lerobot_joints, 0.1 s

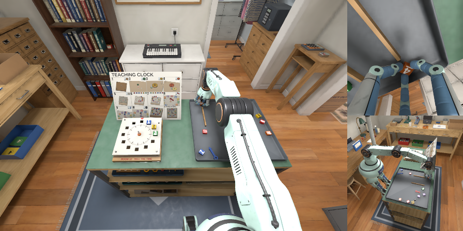R joints -1 71 31 0 66 -28, 724 10 28, 10 0 -99, 87 48 9, 21, tips 0 -13 145, 19 10 146, -18 10 146. Torso joints 304. Base. Head 0 50. Camera 47 210 702, 64 0 -77, 0 -100 0
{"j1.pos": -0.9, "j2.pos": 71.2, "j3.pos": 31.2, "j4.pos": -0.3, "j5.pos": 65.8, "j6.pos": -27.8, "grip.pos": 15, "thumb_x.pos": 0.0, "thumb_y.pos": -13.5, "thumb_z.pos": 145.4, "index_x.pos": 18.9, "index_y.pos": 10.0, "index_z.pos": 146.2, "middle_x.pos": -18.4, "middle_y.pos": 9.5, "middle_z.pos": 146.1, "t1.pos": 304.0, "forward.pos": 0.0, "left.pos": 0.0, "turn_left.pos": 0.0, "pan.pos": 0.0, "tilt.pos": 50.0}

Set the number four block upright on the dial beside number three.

{"j1.pos": -0.9, "j2.pos": 69.7, "j3.pos": 31.7, "j4.pos": -0.3, "j5.pos": 66.9, "j6.pos": -27.8, "grip.pos": 5, "thumb_x.pos": 0.0, "thumb_y.pos": -6.7, "thumb_z.pos": 142.7, "index_x.pos": 8.1, "index_y.pos": 4.6, "index_z.pos": 141.6, "middle_x.pos": -7.9, "middle_y.pos": 5.0, "middle_z.pos": 141.3, "t1.pos": 304.1, "forward.pos": 0.0, "left.pos": 0.0, "turn_left.pos": 0.0, "pan.pos": 0.1, "tilt.pos": 50.0}
